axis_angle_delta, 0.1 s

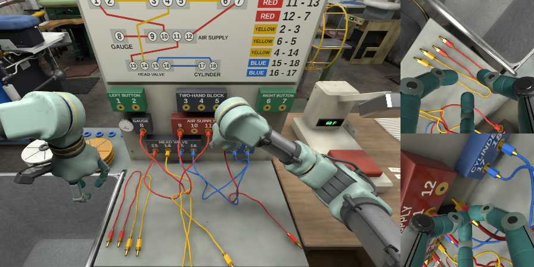R 589 -75 1093, 59 0 -80, -80 1 -59, 2, tips 0 -4 142, 11 3 145, -11 3 145. L 404 289 1099, 5 13 -99, 34 93 14, 27, tips 0 22 147, 18 -11 146, -18 -10 146. Base. Head 0 40. Camera 112 2 1532, 76 0 -65, 0 -100 0

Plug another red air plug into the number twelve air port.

right position: 0.3 0.0 -0.1; rotation: 0.13 -0.78 0.61 0.4; gripper: 0.0; thumb: 0.0 0.6 -0.4; index: -1.8 -0.8 -1.2; middle: 1.8 -0.7 -1.2
left position: 0.0 0.0 0.0; gripper: 2.7; thumb: 0.0 0.1 0.0; index: 0.1 0.0 0.0; middle: 0.0 0.0 0.0
base: 0.0 0.0 0.0
